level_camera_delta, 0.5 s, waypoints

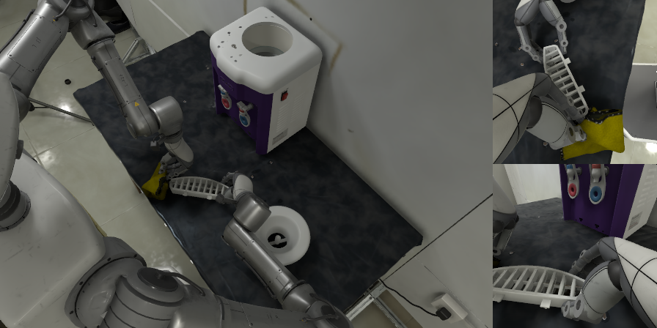R -63 1059 547, -55 82 18, 31 0 95, 39, tips 14 22 134, 25 78 136, 6 76 136, -11 72 131. L -233 1012 581, -57 81 -14, -82 -55 13, 3, tips 16 -34 136, 26 -53 135, 4 -53 136, -11 -51 131. Base. Camera 1088, 1 85 52, 100 -1 0

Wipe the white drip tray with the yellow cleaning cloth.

R497500501500500500485t497519496i499489497m500495499r500497499 L430490544499502462497t505460482i493518491m501512493r500500501 B500500500
